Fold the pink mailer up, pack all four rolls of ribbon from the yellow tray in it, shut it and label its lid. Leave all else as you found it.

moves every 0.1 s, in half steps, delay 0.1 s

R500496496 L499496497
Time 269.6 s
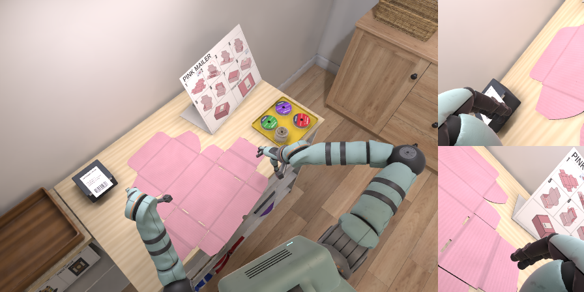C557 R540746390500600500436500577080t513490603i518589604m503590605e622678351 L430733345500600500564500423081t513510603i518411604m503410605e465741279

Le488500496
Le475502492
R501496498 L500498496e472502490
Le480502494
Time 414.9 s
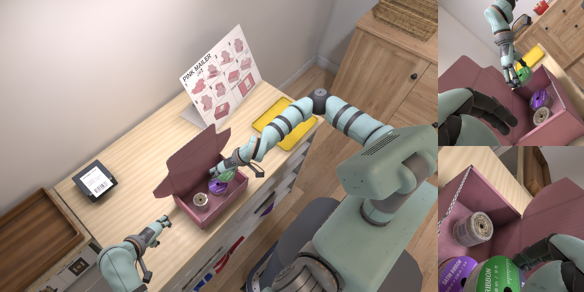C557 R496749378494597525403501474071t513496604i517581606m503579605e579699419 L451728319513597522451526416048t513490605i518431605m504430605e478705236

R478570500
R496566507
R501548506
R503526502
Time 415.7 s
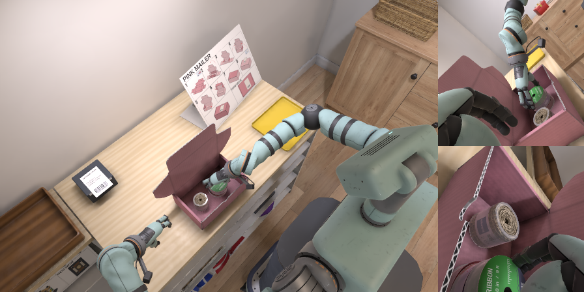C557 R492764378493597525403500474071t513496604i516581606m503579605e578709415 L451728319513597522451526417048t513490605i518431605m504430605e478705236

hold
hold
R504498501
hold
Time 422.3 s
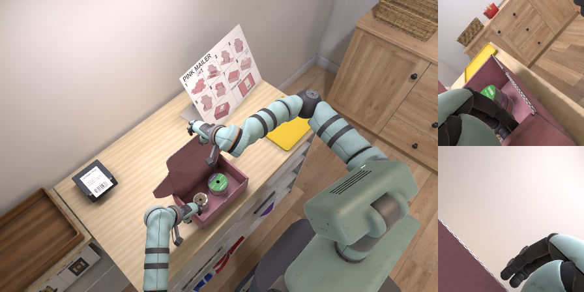C557 R477702389474593527435463566021t513523604i518556605m503559605e565680404 L472761343507600506429509430028t513481605i518440606m504440606e459728255

L501502498
R503498499
hold
hold
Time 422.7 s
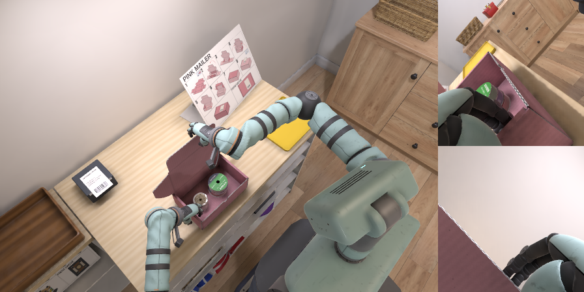C557 R477703389474593527435463566027t513519604i518559605m503560605e565681404 L472762343506600506429509430028t513481605i518440606m504440606e459728255

hold
hold
R502496497 L501496498
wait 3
R503500499502500504500t500504500i500496500m500495500 L502498501t500494500i500506500m500506500
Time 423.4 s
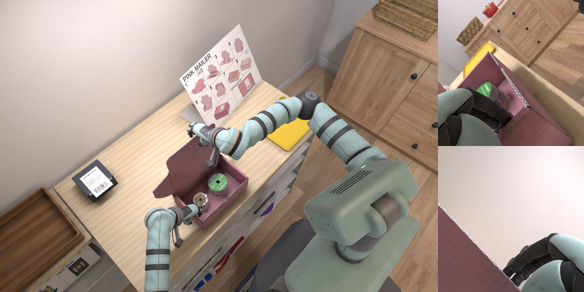C557 R477703389474593527435463566028t513519604i518559605m503560605e564681404 L472762343506600506429509430028t513481605i518440606m504440606e459728254

R503502499506500506500 L502500501
Ri500496500m500495500 Lt500494500i500506500m500506500
Rt500503500i500496500m500495500 Lt500495500i500506500m500506500
R504496498i500496500m500495500 Lt500495500i500506500m499506500
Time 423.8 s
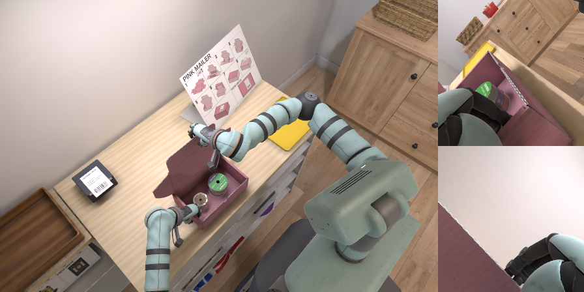C557 R476704389472591529436460565019t513523604i518555605m503554605e565682404 L472763343506600506429509430015t513474605i518447606m504447606e459728255

R504496498501500503500t500503500i500496500m500495500 Lt500495500i500506500m499502500
R504498498510500511500i500495500m500495500 Lt500495500i500507500m500500499
R507500497520500518500t500503500i500495500m500495500 Lt500495499i500502499
R507500497522500521500t500503500i500495500m500495500 Lt500494498i500506498m500504499
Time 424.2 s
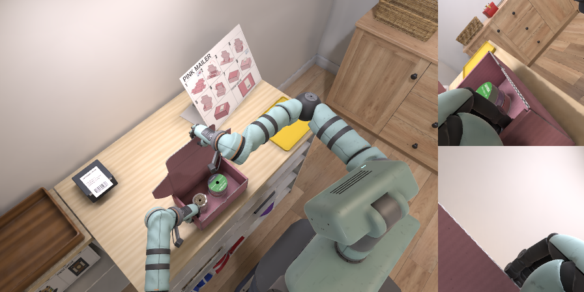C557 R477704389465587535439450562010t513526604i518550605m503548605e565684405 L472763343506600506429509430008t513470605i518451607m504449605e459728255

R505500496522500521500t500503501i500495500m500495500 Lt501484493i499513494m500508497
R505500496513500513500t499503501i500495500m500495500 Lt503475488i498519491m500511496
Rt499504500 Lt503472486i498520490m501510495
Rt500506498i500496498m500498499
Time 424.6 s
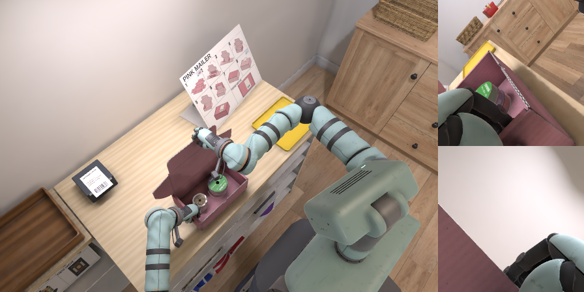C557 R477703388457579544445439556004t513528605i518546606m503544606e566687405 L472763343506600506429509430004t514469604i521453605m503452605e459728255

Rt502517493i499488495m500496497 Lm501509496
Rt503526487i498482490m501492494
Rt503527486m501491494
Rt503527487i498483492m501490495
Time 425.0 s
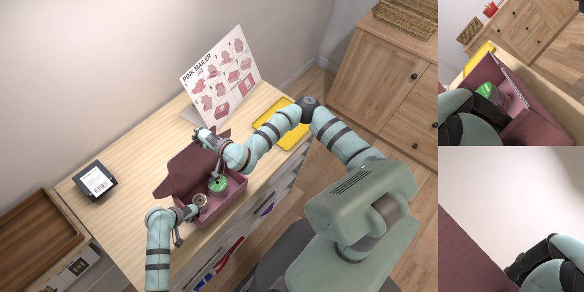C557 R477704388457579543444439556000t513531604i518543604m505543604e566687405 L472763343506600506429509430004t513468604i519453605m504452605e459728255

hold
Ri498484492
hold
hold
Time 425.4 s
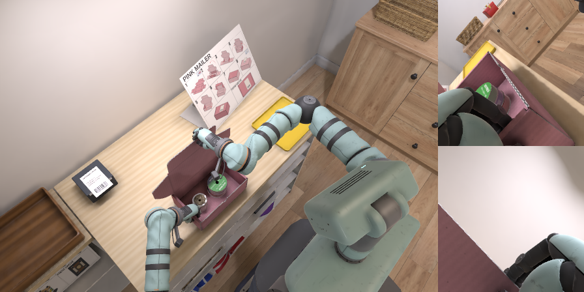C557 R477704388457579543444439556000t513531604i517542604m507542605e566687405 L472763343506600506429509430004t513468604i518452605m504452605e459728255

R506498494504500505500 L501500498
R512500489509500508500 L501502498
R520504484514500511500
R523510479516500515500
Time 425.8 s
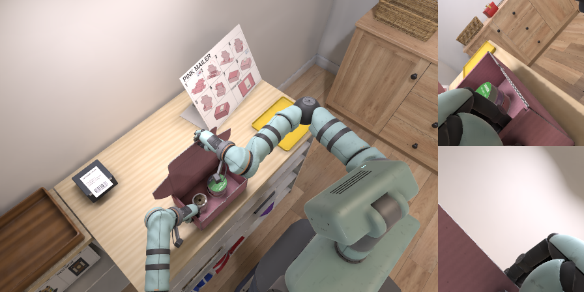C557 R479704386453574548448433553000t513531604i517542604m507542605e566689405 L472763343506600506429509430004t513468604i518452605m504452605e459728255

R529520474520500520500
R534530470522500521500t504526487m497490494e503548492
R530542472522500521500e502550489
R525554476520500520500t503523488m497487492e503554488
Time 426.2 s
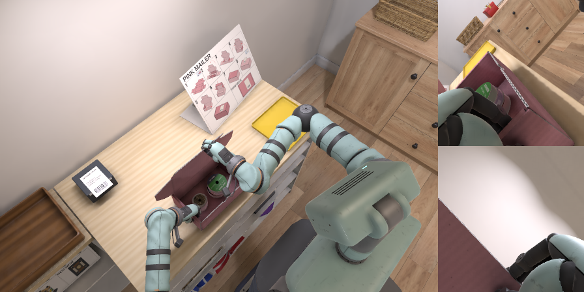C557 R485708380442557558460418541000t514535602i518544605m508544606e567699403 L472763343506600506429509430004t513468604i518452605m504452605e459728255

R518564483520500518500t502521489i498481491m496489494e502550487 L503500499500500500500t505473486m500510495
R508568491518500516500
R504558498515500514500
R502542501511500509500t503525488i498484492e508536488
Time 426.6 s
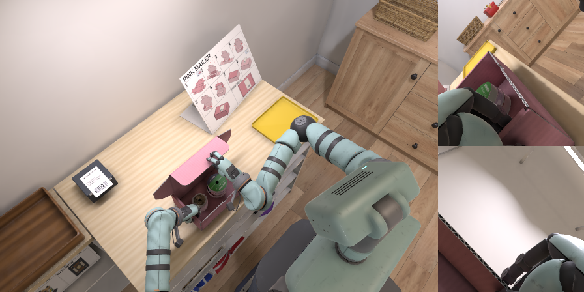C557 R488719377435540565472408528000t513532603i518543605m500546606e567709400 L472763343506600506429509430004t513468604i518452605m504452605e459728255

R501528503504500505500
Rm504486492
hold
hold
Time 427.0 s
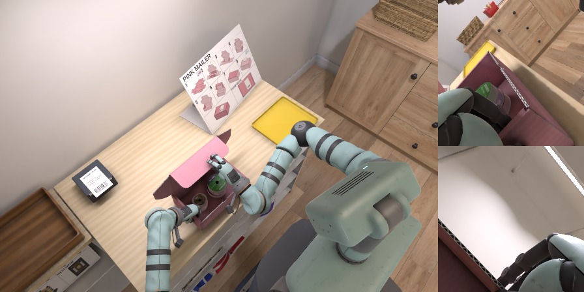C557 R488722378434535567476406525001t515533603i519545606m504547606e568712399 L472763343506600506429509430004t513468604i518453605m504452605e459728255

R497502501493500493500t500519491i498486493m500488495 L501496498t503479491i498515494m500507497
R500494500490500489500t499507497i499495498m499495498 L501494498t501493498i499505498m500503499
R501484498489500488500t500499500i500501500m499501500 Lt500501500i501500500m500499500
R504476498487500487500t500499500i500501500m500502500 L503494499t500501500i501499500
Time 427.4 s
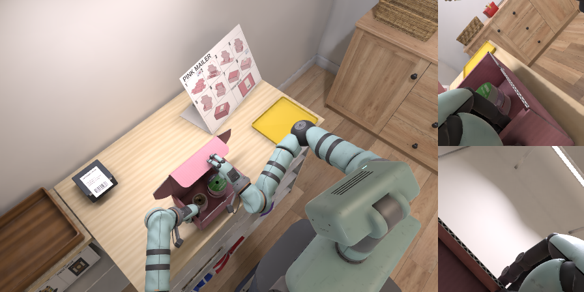C557 R488720377436541565471409529002t514532604i518546606m503547606e568712400 L472763343506600506429509430006t513469604i518451606m504451605e459728255

R504470498482500484500t500498500i500502500m500503500 Lt500502500i501499500m500498500
R504464498480500480500t500497500i500502500m500503500 Lt500502500i500498500m500498500
R507458493476498478500t500494500i500507499m500507499e497482505 Lt500505499i500494499m500494499
R512456489474498474500t499488501i500513499m500511499e495486504 L501494498t500511500i499489500m500489500
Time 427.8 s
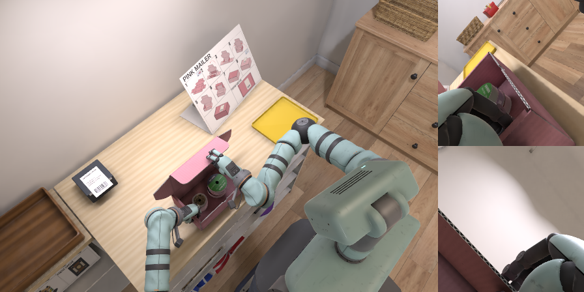C557 R489713376443559557458419542009t514529604i519550606m503551606e568709401 L472762343506600506429509430012t513472604i519449606m504448605e459728254

R526452486474492471500t499484501i500519498m500513499e503490507 L501480498t500515500i499485500m500486500
R539452485476480470500t499482501i499517500m500515500 L501464498t500516500i499485500m500485500
R540462497481470471500t499488500i499510500 L498448496500502500500t500511500m500490500
R535476513484462473500 L489438491501504498500
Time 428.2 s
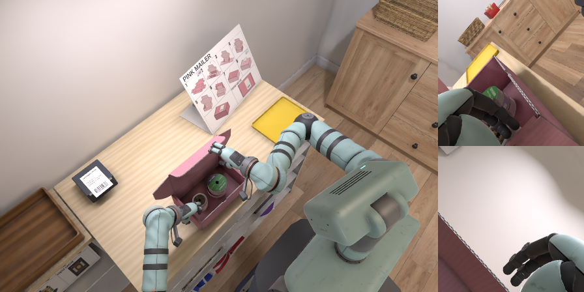C557 R495705374453580538436440547044t513511605i518569605m503567606e573703406 L471755343506600506429509430044t513489604i518432606m504432605e456724254

R528484523486458474500 L469440478502510497500
R527488525488456475500 L451446466505514496500
R527490527488454478500 L442452460506516494500
R530494531490454479500 L440454464506518494500
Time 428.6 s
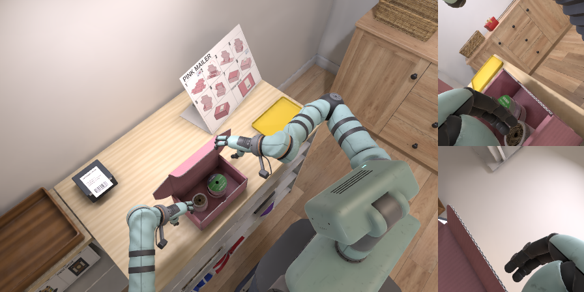C557 R502703378461591515413458526048t512509604i518570605m503570606e593691414 L461743336510599509423514438048t513491604i518430605m504430605e452716250

R538504537491452485500 L439458477507520500500
R545514544492450490500 L441462492508524505500
R553522551496448495500 L444466509510526511500
R557528556498448499500 L446472520511524517500
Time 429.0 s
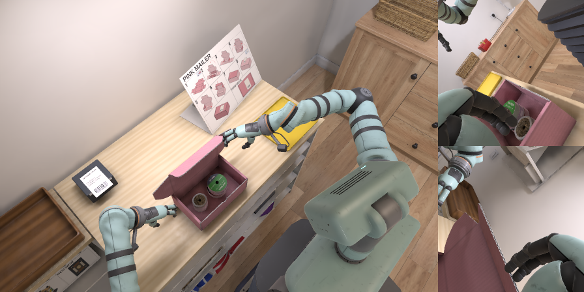C557 R511706386467594497406467492048t512509604i518570605m503570606e615689414 L447735334510599514413515453049t513491604i518430605m504430605e449709254

R554530557500450500500e559522486 L450476525511524519500
R549532556502450501500 L452476526511524517500
R541534555506450499500 L459480523509520515500
R529534555508450498500 L469486518508514513500
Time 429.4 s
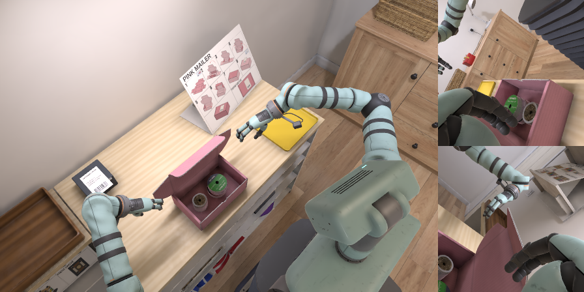C557 R522713398469594487416467456048t512509604i518570605m503570606e625694412 L437730340501598522405508470049t513491604i518430605m504430605e448703265

R514536552513450499500 L485490509505508508500
R503536550518450498500
R493536551524452496500 L499498497
R485536552525456497500
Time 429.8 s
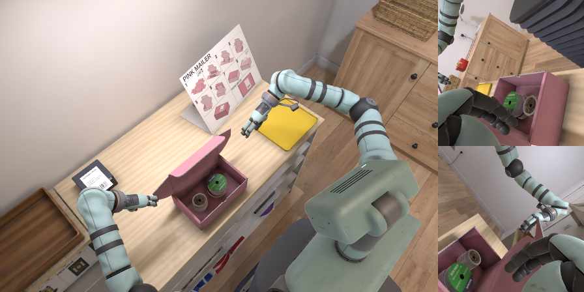C557 R523720410474596488439474425048t512509604i518570605m503570606e614699413 L434730342499597523404505474049t513491604i518430605m504430605e448702268

R481536552527456499500
R480536549528458497500
R483532541525464497500
R487524532520472499500
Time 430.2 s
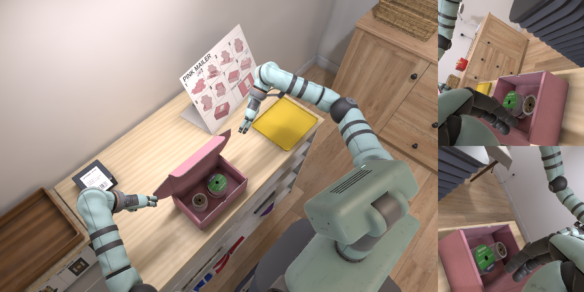C557 R519728421476597498467489406048t512509604i518570605m503570606e598699413 L434730342499597523404505474049t513491604i518430605m504430605e448702268

R494512517513486499500
R499504504 L504496498
hold
R503500499501500498500
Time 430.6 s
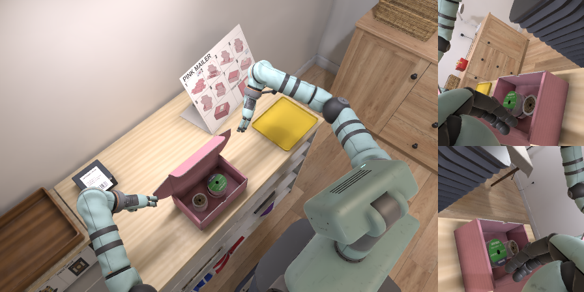C557 R518729423476597501473495404048t512509604i518570605m503570606e595699413 L434730341499597524404505474049t513491604i518430605m504430605e448702268

hold
R501498498
hold
hold
hold
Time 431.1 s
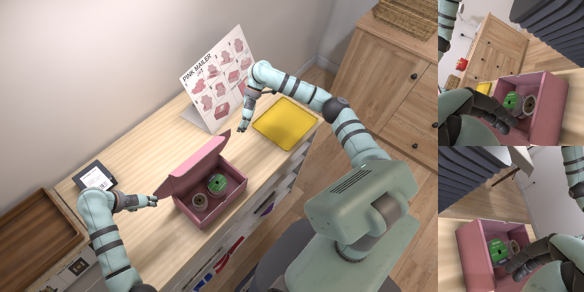C557 R518730424477597501473495404048t512509604i518570605m503570606e595699413 L434730341499597523404505474049t513491604i518430605m504430605e448702268

L502498497
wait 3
R491496492500498500500 L507496507500504500500
R478496483499494502500 L514496519501506498500
R466498478497490501500 L521498530501508498500
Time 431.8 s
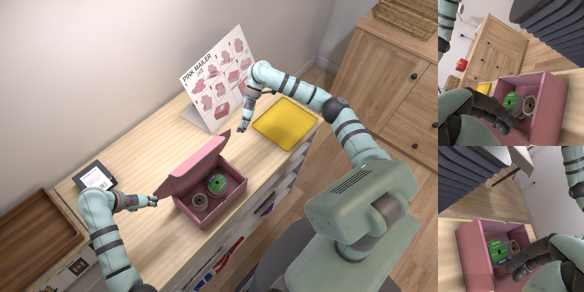C557 R516729423477597501474495404048t512509604i518570605m503570606e592699413 L435730343500597524403505476049t513491604i518430605m504430605e449702270

R461498475497488501500 L524498537502510497500
R458498473499488502500 L524498537502512497500
R459496471498490503500 L525496535501512498500
R465496470499492502500 L528496530501508498500
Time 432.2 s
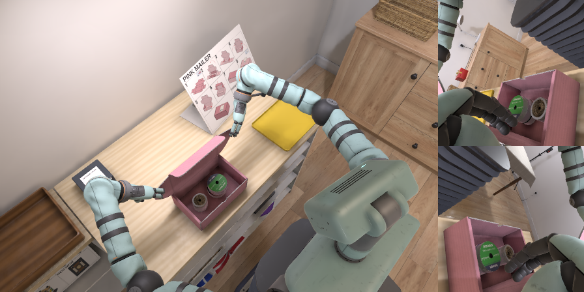C557 R507730417476597497483492402048t512509604i518570605m503570606e582698410 L440730351504597524402508484049t513491604i518430605m504430605e451701279

R472496470499494502500 L530496524501504498500
R480496472499496502500 L525496516
R487496480 L520496510
R494498487 L512498503
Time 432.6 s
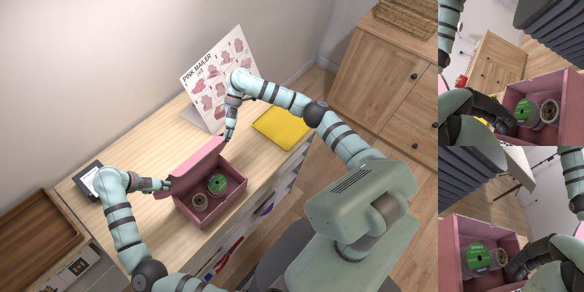C557 R501730411476597495487491401048t512509604i518570605m503570606e577699408 L445730356506597524401509487049t513491604i518430605m504430605e452702283

L506498499
hold
R503496499
Rt500504500i500497500m501497499 Lt500496500i500503500m500503500
R501498498t500506500i500495500m501494499 L501498498t500494500i500505500m500505500
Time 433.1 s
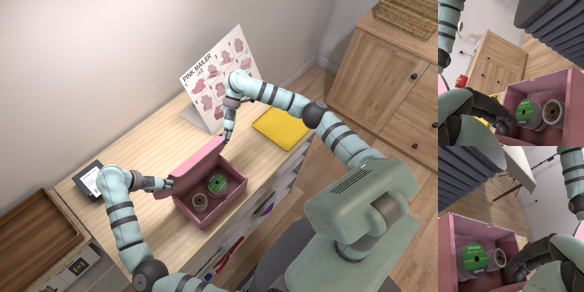C557 R500730411475597495487491401047t512510604i518569605m503569606e577699408 L446730357506597525401509487048t513491604i518431605m504430605e452702282

R502500497 L501500498i500505500
Rt500505500i500495500m500495500 Lt500495500i500505500m500505500
R503498499t500504500i500495500m500496500 Lt500496500i500505500m500505500
Rt500504500m500496500 Lt500496500i500505500m500505500
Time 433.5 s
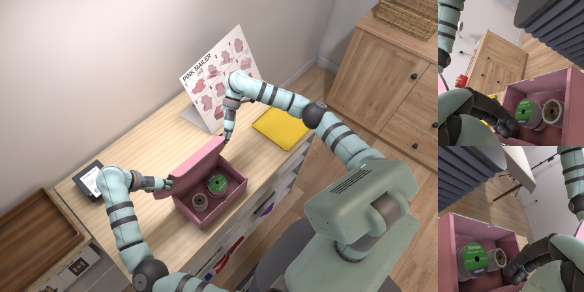C557 R500730411475597495487491401034t513516604i518563605m504563605e577699408 L446730357506597525401509487035t513484604i518437605m504437605e453702283

Rt500504500i500496500m500496500 Lt500496500i500505500m499505500
Rt500504500i500496500m500496500 Lt500496500i500505500m499505500
Rt500504500i500496500m500496500 Lt500496500i500505500m500505500
R503496495t500504500i500496500m500496500 L505498496t500496500i500505500m500505500
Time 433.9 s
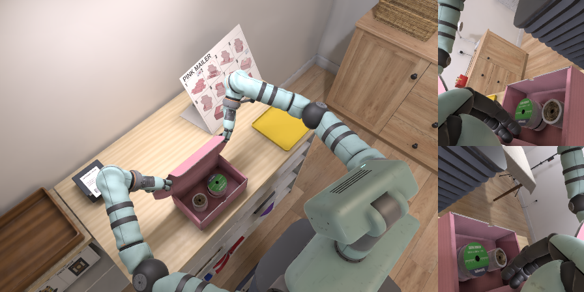C557 R500730411475597495487491401025t513520604i517558605m504558605e577699408 L446730357506597525401509487025t513480604i518443605m503442605e453702283

R504496493t500504500i500496500m500496500 Lt499496500i500505500m500501500
R504498493t500502500i500496500m500496500 L508496495t500501500i500505500m500499500
R504498491t500499500i500496500m500496500 L510496495i500505500
R505496489i500496500m500501500 L510496495i500506500
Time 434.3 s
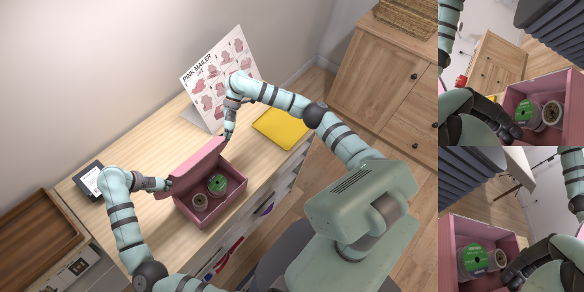C557 R500730410475597495487491401019t512521605i517554605m504554605e578700409 L447730356506597525401509487022t512480605i517449606m503443605e452703281

R507496490i500496500 L510496495i500506500
R505498492i500496500 L510496495i500506500
R504498491i500496500 L508498495i500506500
R504496491i500496500 L508498495t501488498i500506497m500504499
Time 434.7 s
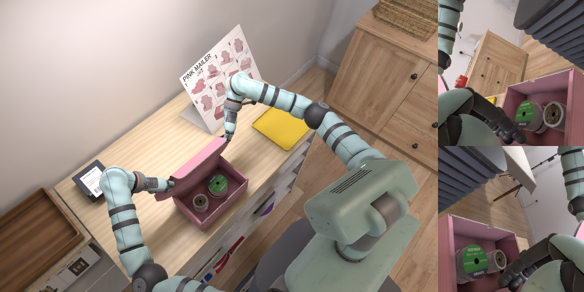C557 R501730408475597495487491401019t512520605i517549605m504556605e579700409 L449730356506597525401509487020t513481605i518455606m503443605e452704280

R504496493i500496500 Lt502477493i499513493m500508497
Ri500496500 L505496496t503469488i499517490m500512496
Ri500495500 L504496498t503478491i499511494
Rt501507499i500498499m500499500 Lt505480491i499512493m500510496
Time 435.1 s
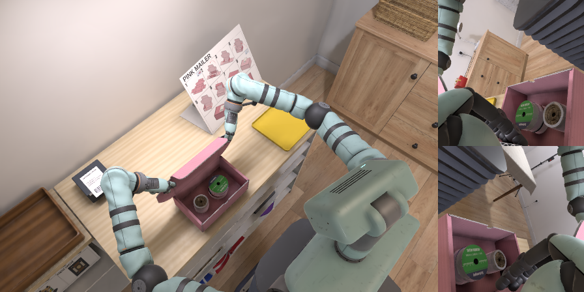C557 R501730407475597495487491401017t512520605i517545605m504556605e580700409 L449730355506597525401509487003t510470602i517462602m503447604e452704280

Rt502519495i499492495m500495498
Rt503528490i499487492m500492497 Lt506479491i499514493m501511496
Rm500492497
Ri500489495m500491497
